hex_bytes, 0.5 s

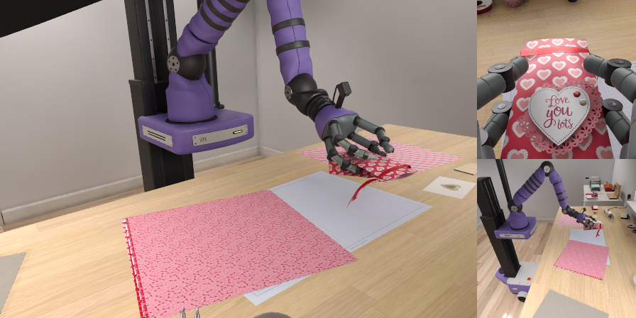R 241 221 664, 40 42 -81, -90 0 -44, 45, tips 18 -31 147, 18 30 147, -18 32 147, -18 -31 146. Camera 1076, -2 30 95, 100 5 0

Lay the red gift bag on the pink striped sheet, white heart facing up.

800800800800800800A42800800800800800800800800800800814804
